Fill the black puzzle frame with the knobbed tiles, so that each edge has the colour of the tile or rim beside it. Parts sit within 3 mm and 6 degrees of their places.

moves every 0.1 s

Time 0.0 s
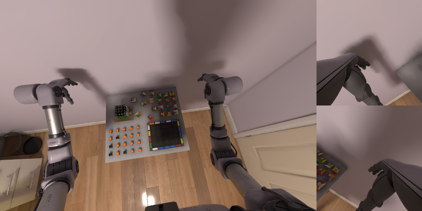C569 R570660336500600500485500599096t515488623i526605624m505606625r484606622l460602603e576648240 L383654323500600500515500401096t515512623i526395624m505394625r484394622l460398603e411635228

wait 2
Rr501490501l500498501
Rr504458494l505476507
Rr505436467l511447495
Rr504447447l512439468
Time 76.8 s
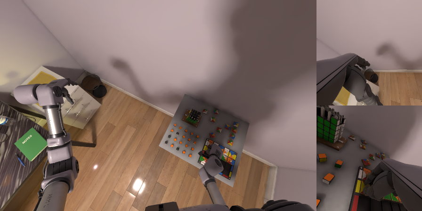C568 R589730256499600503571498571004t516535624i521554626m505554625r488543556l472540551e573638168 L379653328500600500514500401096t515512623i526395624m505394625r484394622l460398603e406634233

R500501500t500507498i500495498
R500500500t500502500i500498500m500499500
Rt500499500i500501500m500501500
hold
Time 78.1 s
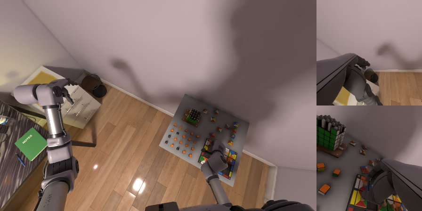C569 R592722264499600503565499576026t516525624i522567625m505565625r489541563l473538557e578639171 L378652328500600500514500401096t515512623i526395624m505394625r484394622l460398603e406634233

R519497556499489499500r500499503
R519499559499489500500
R519499559499490500500
R518500555500490499500
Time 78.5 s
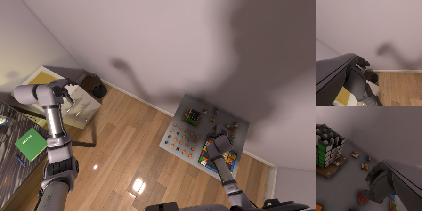C568 R600722288499600501552500585023t516528624i522566625m505566625r489540566l473538559e586645190 L379652328500600500514500401096t515512623i526395624m505394625r484394622l460398603e406634233

R517500552500489499500
R515502545500489499500
R512505536499490499500
R508510524499490500500
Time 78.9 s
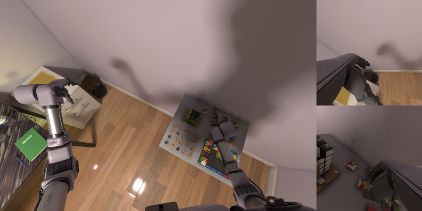C568 R607723308500600500538500592023t516528624i522566625m505566625r489540566l473538559e590647209 L379652328500600500514500401096t515512623i526395624m505394625r484394622l460398603e406634233

R505513513500492500500
R502509504500495499500
hold
hold
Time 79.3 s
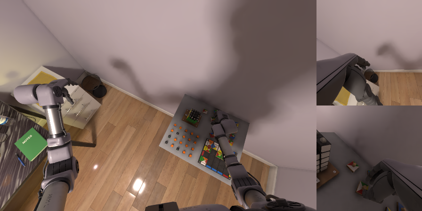C568 R608726311500600500530500595023t516528624i522566625m505566625r489540566l473538559e589647214 L378652328500600500514500401096t515512623i526395624m505394625r484394622l460398603e406634233

R500500500
R500501500t499502500i500498500m500499500
R500506501t499505500i500495500m500495500
R499511500
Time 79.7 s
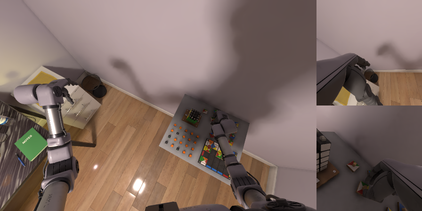C568 R608728312500600500530500595018t515531624i522564625m505563625r489540566l473538559e589648214 L379652328500600500514500401096t515512623i526395624m505394625r484394622l460398603e406634233

R499512500t500505500i500495500m500495500
R499509500t500505500i500495500m500495500
Ri500495500m500495500
Rt500505500i500495500m500495500
